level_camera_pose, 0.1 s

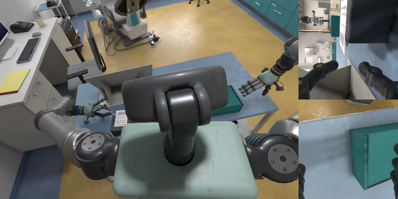R 495 759 587, -36 93 -5, -92 -37 -11, 126, tips 0 -76 145, 23 74 147, 0 74 147, -23 74 147. L -369 814 567, 98 22 2, -22 98 0, 30, tips 0 25 145, 23 -98 133, 0 -23 146, -23 -103 129. Base. Camera 893, -10 78 61, 99 13 0
R624690397464593495408463489126t500500500i500500500m500500500r500500500 L408704392598522502478598500030t500500500i500500500m500500500r500500500 B500500500

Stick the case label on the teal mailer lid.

Rm500499500 L408703392598521502479598500030t500500499i500495495m500499500
